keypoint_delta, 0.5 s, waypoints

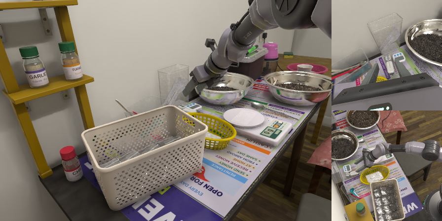R 83 301 780, -37 71 60, 85 0 53, 54. Camera 433, -3 44 90, 100 6 0

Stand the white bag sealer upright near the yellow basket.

R500538501498498501498498501
